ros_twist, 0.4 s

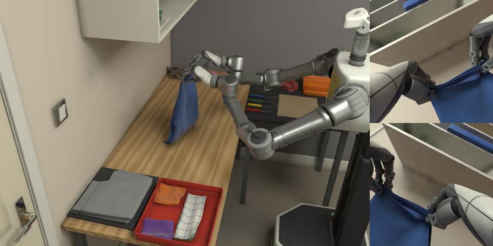R 809 -93 422, 82 19 -54, 55 0 83, 0, tips 17 39 134, 26 54 136, 7 56 137, -11 52 132. L 812 55 422, 81 -20 -55, -56 0 -83, 0, tips 17 -41 135, 26 -56 136, 9 -59 137, -11 -51 132. Base. Camera 425 1663 1195, 20 -83 -53, -97 -24 0

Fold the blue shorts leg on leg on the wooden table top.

right_twist: {linear: {x: 0.046, y: 0.022, z: 0.177}, angular: {x: 0.00, y: 0.18, z: -0.01}}
right_gripper: {position: 0.000}
right_thumb: {thumb_x: 0.000, thumb_y: 0.000, thumb_z: 0.000}
right_index: {index_x: 0.000, index_y: 0.000, index_z: 0.000}
right_middle: {middle_x: 0.000, middle_y: 0.000, middle_z: 0.000}
right_ring: {ring_x: 0.000, ring_y: 0.000, ring_z: 0.000}
left_twist: {linear: {x: 0.045, y: 0.022, z: 0.178}, angular: {x: 0.00, y: 0.18, z: -0.02}}
left_gripper: {position: 0.000}
left_thumb: {thumb_x: 0.000, thumb_y: 0.000, thumb_z: 0.000}
left_index: {index_x: 0.000, index_y: 0.000, index_z: 0.000}
left_middle: {middle_x: 0.000, middle_y: 0.000, middle_z: 0.000}
left_ring: {ring_x: 0.000, ring_y: 0.000, ring_z: 0.000}
cmd_vel: {linear: {x: 0.000, y: 0.000}, angular: {z: 0.000}}
